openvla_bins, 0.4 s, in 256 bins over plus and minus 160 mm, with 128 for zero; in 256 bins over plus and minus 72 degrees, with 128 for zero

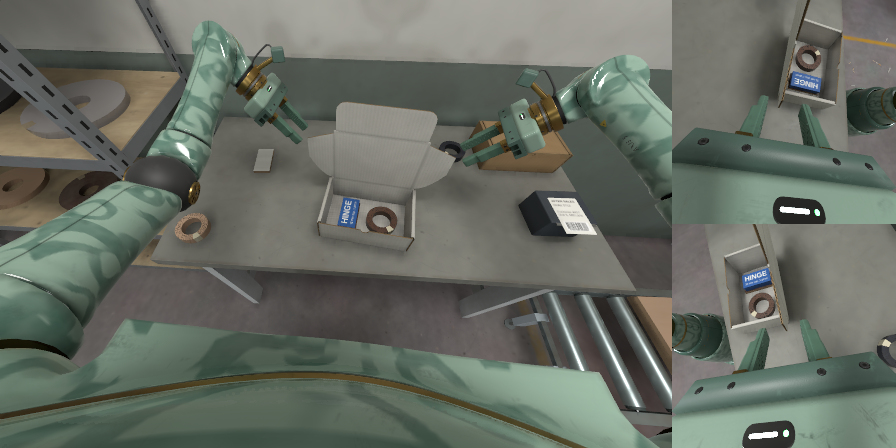R 303 -163 520, -66 28 70, 21 -82 53, 44. L -90 -228 558, 65 51 56, -19 83 -53, 44. Base. Head 6 59. Camera 583, 0 -51 -86

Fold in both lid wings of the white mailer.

120 131 135 128 127 127 61 135 132 134 128 128 128 60 128 128 128 128 128
